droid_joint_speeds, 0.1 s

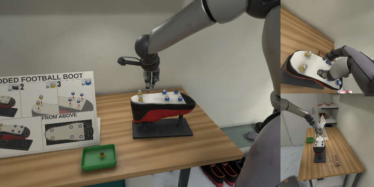R joints 159 -11 9 100 -37 -53 97, 510 -141 221, 0 1 -100, 46 -89 0, 28, tips 12 19 104, 20 59 106, 5 60 105, -9 34 56. Torso joints 710. Base. Camera 101 304 510, 64 -61 -47, -70 -72 0

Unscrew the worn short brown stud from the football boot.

[-0.20, 0.07, -0.36, -0.23, 0.28, -0.73, 0.77, 0.65, 0.000, 0.000, 0.000, 0.000, 0.000, 0.000, 0.000, 0.000, 0.000, 0.000, 0.000, 0.000, -0.003, 0.000, 0.000, 0.00]
